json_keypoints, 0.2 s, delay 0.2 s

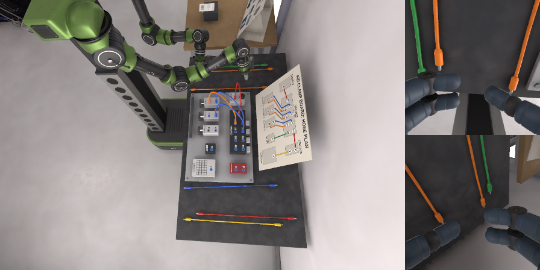R 666 10 985, 35 47 -81, 12 84 53, 24, tips 0 -21 130, 12 20 130, -12 20 131. L 351 59 910, -14 1 -99, -1 -100 -1, 24, tips 0 21 129, 12 -20 130, -12 -20 130. Base. Camera 534 -768 2014, -12 33 -94, 99 5 -11
{"right": {"points": [623.2, -46.1, 1082.0, 662.9, -8.6, 972.9, 668.3, 28.4, 996.6], "thumb": [0.0, -21.4, 129.7], "index": [11.5, 19.9, 130.5], "middle": [-11.5, 20.0, 130.6]}, "left": {"points": [367.3, 57.9, 1029.1, 350.4, 37.5, 910.0, 351.0, 81.2, 910.5], "thumb": [0.0, 20.7, 129.5], "index": [11.5, -20.3, 130.4], "middle": [-11.5, -19.8, 130.3]}, "base": [0.0, 0.0, 0.000]}

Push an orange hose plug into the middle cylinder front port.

{"right": {"points": [639.9, -81.0, 1062.8, 681.6, -84.7, 948.2, 678.2, -40.5, 954.2], "thumb": [0.0, -21.6, 129.7], "index": [11.5, 20.2, 130.7], "middle": [-11.5, 20.4, 131.0]}, "left": {"points": [353.3, -23.0, 987.1, 314.8, -36.7, 872.2, 318.5, 6.9, 874.1], "index": [11.5, -20.5, 130.4], "middle": [-11.5, -20.1, 130.2]}, "base": [0.1, -0.2, 0.000]}
